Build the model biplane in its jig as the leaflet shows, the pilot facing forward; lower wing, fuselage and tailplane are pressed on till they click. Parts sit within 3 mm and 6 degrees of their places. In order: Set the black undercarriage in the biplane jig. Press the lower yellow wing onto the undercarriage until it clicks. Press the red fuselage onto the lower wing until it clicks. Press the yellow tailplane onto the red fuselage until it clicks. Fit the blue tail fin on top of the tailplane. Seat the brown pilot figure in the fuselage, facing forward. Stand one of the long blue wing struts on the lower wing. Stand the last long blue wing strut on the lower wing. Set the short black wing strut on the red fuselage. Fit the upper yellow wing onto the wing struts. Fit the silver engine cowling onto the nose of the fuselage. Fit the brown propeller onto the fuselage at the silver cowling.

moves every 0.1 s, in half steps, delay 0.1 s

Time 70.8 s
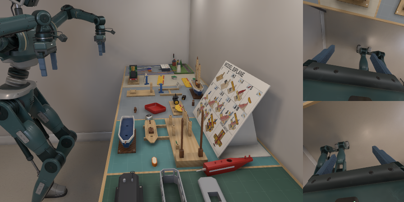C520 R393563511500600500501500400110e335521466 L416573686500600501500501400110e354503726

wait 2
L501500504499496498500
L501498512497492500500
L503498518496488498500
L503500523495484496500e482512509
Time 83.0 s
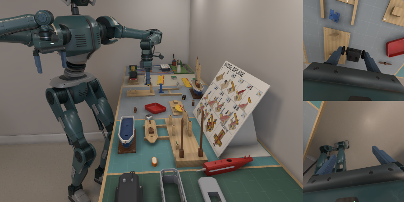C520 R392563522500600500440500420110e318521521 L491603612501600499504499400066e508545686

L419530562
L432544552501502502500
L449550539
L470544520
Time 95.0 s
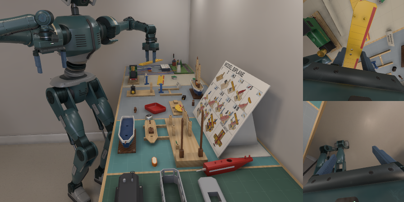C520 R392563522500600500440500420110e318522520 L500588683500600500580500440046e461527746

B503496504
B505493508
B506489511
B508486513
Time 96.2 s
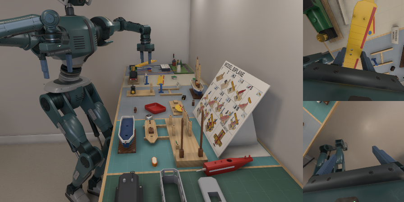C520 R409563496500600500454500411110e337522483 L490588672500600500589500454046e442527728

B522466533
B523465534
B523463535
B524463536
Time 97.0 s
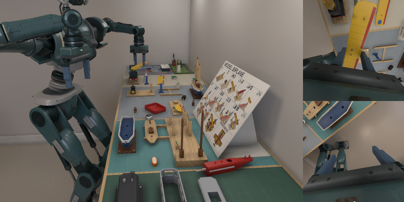C520 R439563465500600500474500404110e371522437 L480588655500600500597500474046e420527699

B525462537
B524462536
B523463535
B523465534
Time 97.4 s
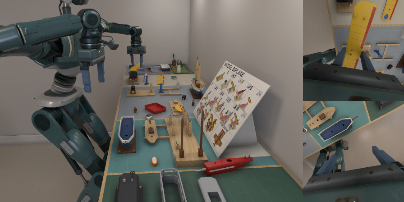C520 R457563452500600500485500401110e392522416 L476588645500600500599500485046e412527683

B522467533
B521468532
B520469530
B518471528
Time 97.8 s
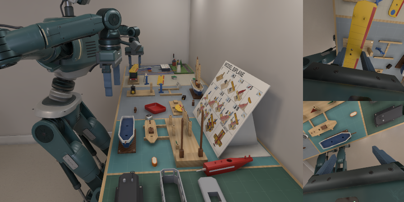C520 R473563443500600500494500400110e413522401 L474588637500600500600500495046e407527668

B517473525
B515476523
B514478521
B512481519
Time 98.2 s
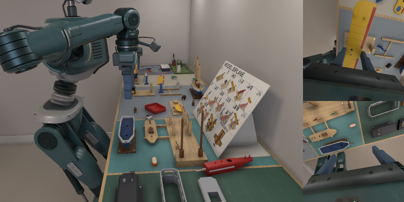C520 R485563437500600500501500400110e425522393 L473588631500600500600500501046e404527659

B510484516
B508487513
B507489510
B505492507
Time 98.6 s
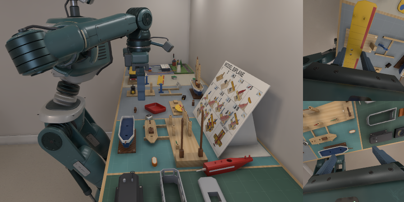C520 R493563434500600500505500400110e436522386 L472588627500600500600500506046e402527651

B503496504
hold
hold
hold
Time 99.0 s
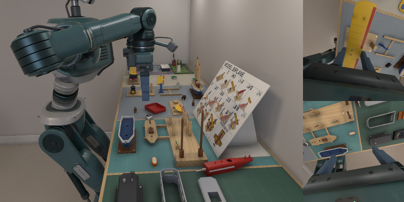C520 R495563434500600500506500400110e440522384 L472588626500600500600500507046e402527649

hold
L500510500
L500526500
L502550499
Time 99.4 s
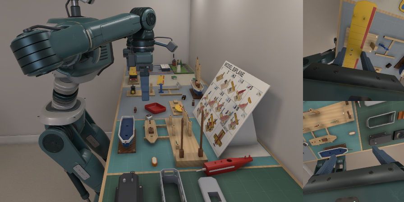C520 R495563433500600500506500400110e440522384 L472589626500600500600500507046e402526649

L502568499
L500570497
L499562498
L499544498
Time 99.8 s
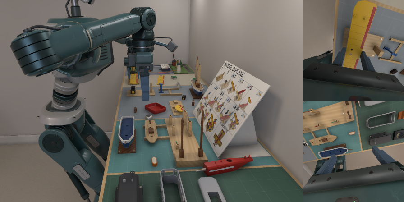C520 R495563433500600500506500400110e440522384 L473605626500600500600500507046e406526650

L500528500
hold
L500502500
hold
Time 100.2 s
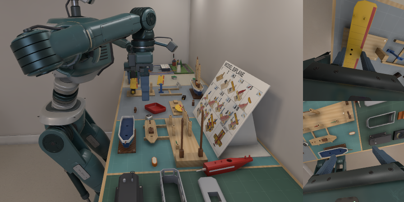C520 R495563433500600500506500400110e440522384 L473608626500600500600500507046e408526650

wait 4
L502502499
L502508499501502502500
L500510500
L500508500
L499508498
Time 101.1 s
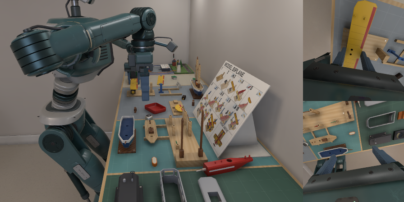C520 R495563433500600500506500400110e440522384 L473610626499600500600501506046e409527651

L499508498
L500508500
L500510500
L500510500
